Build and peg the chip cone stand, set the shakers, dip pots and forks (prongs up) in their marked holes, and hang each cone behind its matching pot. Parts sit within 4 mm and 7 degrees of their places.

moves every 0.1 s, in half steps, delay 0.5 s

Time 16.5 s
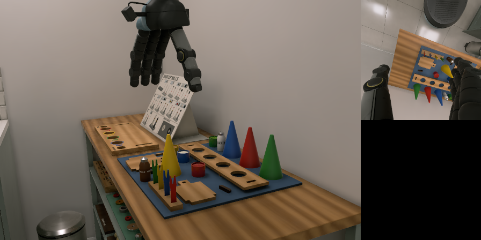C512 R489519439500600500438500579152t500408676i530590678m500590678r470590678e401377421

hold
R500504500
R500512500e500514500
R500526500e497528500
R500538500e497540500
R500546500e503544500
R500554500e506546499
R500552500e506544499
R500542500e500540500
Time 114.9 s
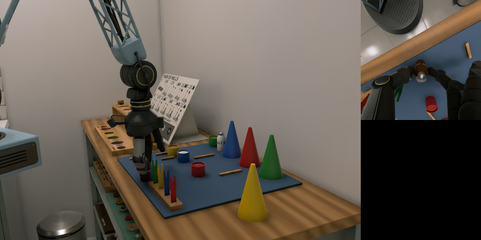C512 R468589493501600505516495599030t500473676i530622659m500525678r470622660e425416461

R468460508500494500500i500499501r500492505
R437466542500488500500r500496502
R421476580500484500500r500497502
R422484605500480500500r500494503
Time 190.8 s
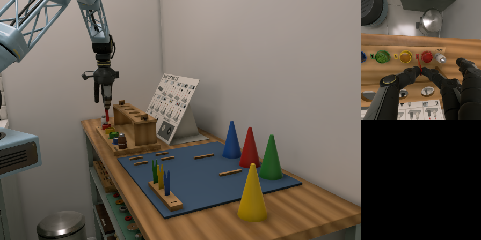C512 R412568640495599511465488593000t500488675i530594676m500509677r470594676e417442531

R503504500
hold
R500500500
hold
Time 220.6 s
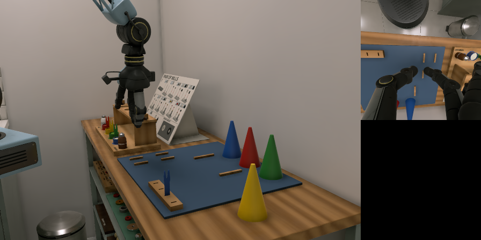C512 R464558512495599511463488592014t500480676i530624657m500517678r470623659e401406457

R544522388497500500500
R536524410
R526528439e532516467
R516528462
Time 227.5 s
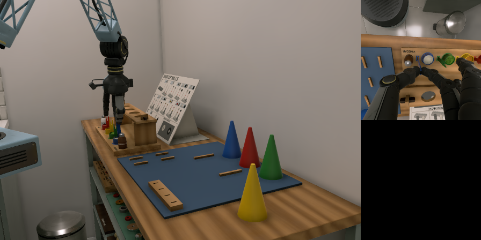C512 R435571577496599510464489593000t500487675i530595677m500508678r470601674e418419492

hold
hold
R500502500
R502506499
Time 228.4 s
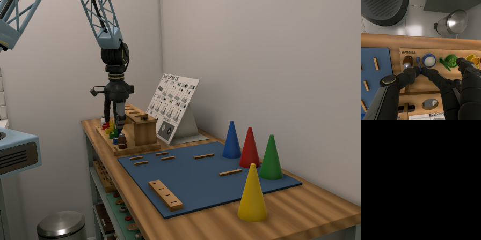C512 R436576577496599511464489593000t500487675i530595677m500508678r470601674e421421494

R499502498
hold
hold
R500500503t500507497m500490496
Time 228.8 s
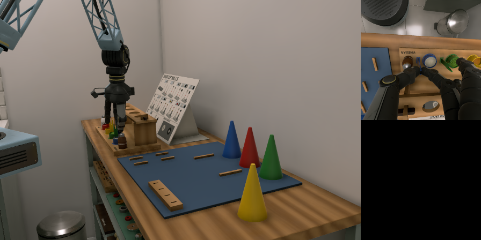C512 R437578578496599511464489593000t500487675i530595677m500508678r470601674e422422495

R498502504t500502499m500497499
R498502504t500499500m500501500
hold
Rt500499500
Rt500499500m500500499
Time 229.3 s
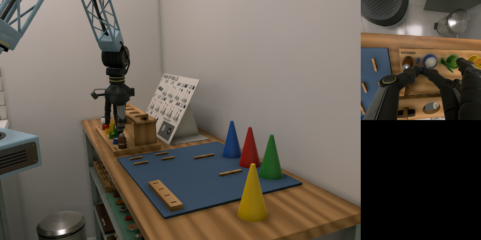C512 R437578577496599511464489593000t500487675i530595677m500508678r470601674e422422496

Rt500497500m500503500
Rt500494500i500510495m500507500r500508495
Ri500517491m500506500r500514491
Rt500498500i500523486r500514491
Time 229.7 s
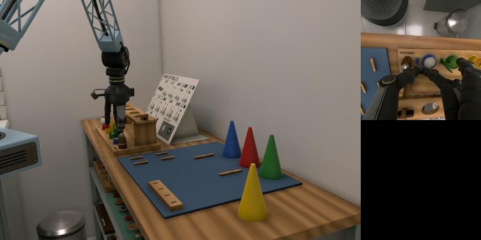C512 R436578578496599511464489593001t500486676i530595677m500510678r470601674e422423496

Ri500519487r500514490
Ri500510492r500511491
Ri500506495r500508493
R500488500t500496500i500505496m500504500r500505496
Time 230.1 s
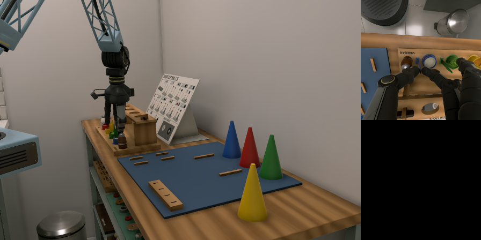C512 R436578578496599511464489593009t500482676i530600674m500514678r470604672e422423496

R500462500t500493500i500505496m500507500
R512444480498506501500t500490500i500504496m500510500r500504496
R536444446495514507500t500489500m500511500
R561456416494522512500t500488500m500512500
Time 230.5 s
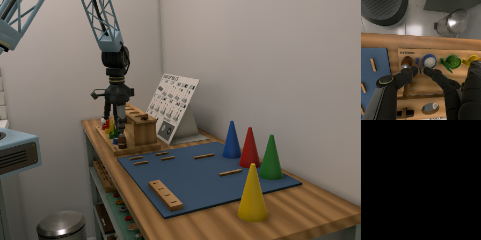C512 R436578578496599511464489593012t500481676i530619662m500517678r470620661e422423496

R574470401495528517500t500487500i500501499m500512500
R578478395495532519500t500487500m500512500e524494430
R578482395493534521500t500487500m500512500e528500435
R578486395495536522500t500488500m500512500
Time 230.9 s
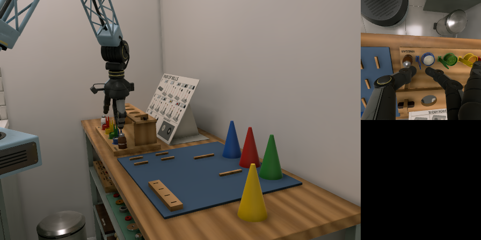C512 R437571577496599510465489593024t500476676i530623659m500523678r470624658e419419492

R575488398497538522500t500490500m500509500
R573490399497540522500
R575492398500540523500
R573492399501540524500
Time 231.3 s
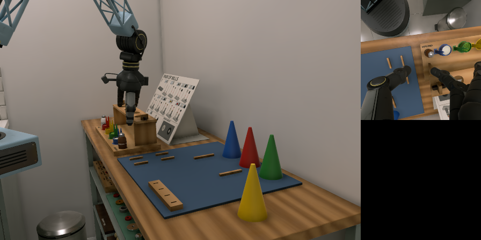C512 R454563554486599508489490599055t500460676i530625657m500539678r470625657e422416473

R573492399504542525500
R570494401507544525500
R570496401509542524500
R570496399510542523500
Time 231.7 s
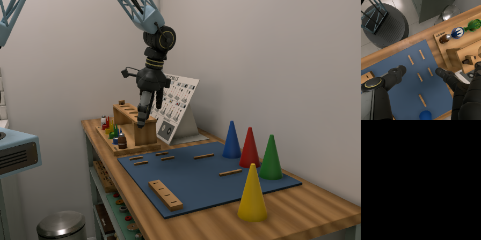C512 R468561535474596512516492598075t500450676i530625657m500548678r470625657e426417464

R570496399513542520500
R570498399515542519500e532534421
R569498397515542519500e531538420
R569498397516540518500
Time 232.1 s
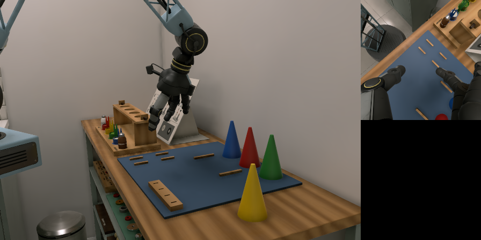C512 R485559510462588528551495586077t500449676i530625657m500549678r470625657e435422448

R569498397518540514500
R569500397520538512500
R569500394519536511500
R572502395517534509500
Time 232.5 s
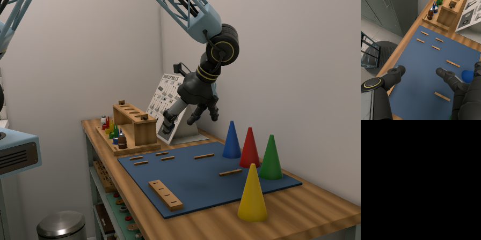C512 R500558489462579548576497565077t500449676i530625657m500549678r470625657e442430432

R571502393518534506500
R566504400517530505500
R559504413512522503500
R548506432508516501500
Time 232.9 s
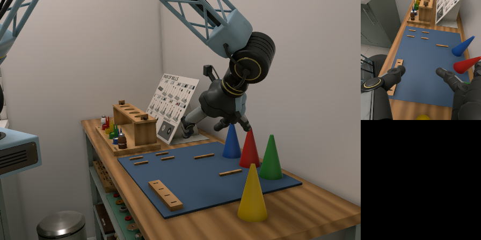C512 R516558467471567568592499540077t500449676i530625657m500549678r470625657e447439416

R536508451507512499500
R521506468506508501500
hold
R502500499
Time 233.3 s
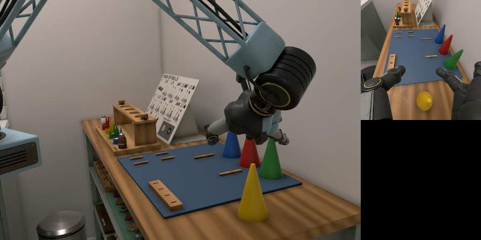C512 R531558445485557581598500518077t500449676i530625657m500549678r470625657e450450402

hold
hold
R499516506
R497534510
